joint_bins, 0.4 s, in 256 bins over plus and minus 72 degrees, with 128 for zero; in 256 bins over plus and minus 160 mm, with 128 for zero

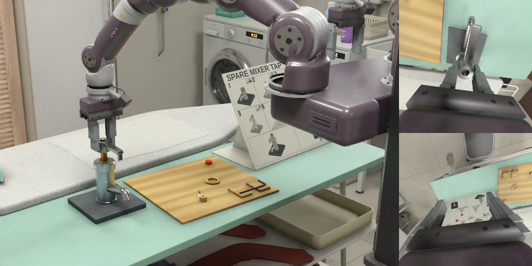R joints 9 0 17 132 0 31 -9, 309 -229 1220, 0 0 -100, 0 100 0, 94. L joints 26 56 23 60 -1 40 -23, 507 413 1035, 0 1 -100, -5 100 1, 35. Torso joints 935. Base. Camera -834 1079 1621, 76 -55 -35, -58 -81 0

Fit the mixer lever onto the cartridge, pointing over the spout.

128 128 128 128 128 128 128 255 129 130 128 127 130 128 125 0 128 128 128 128
